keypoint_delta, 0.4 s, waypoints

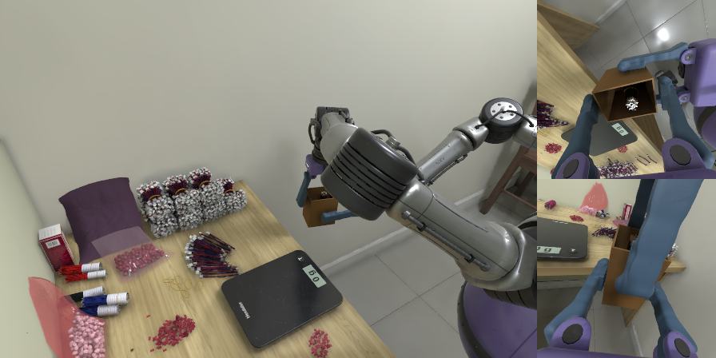R 154 589 685, -97 17 -17, -18 0 98, 51. L 143 550 682, 0 100 0, 98 0 21, 92. Camera 649, 1 59 81, 100 -2 0

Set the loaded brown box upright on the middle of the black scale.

R500500500500499504501499495 L500503500489499497512499502
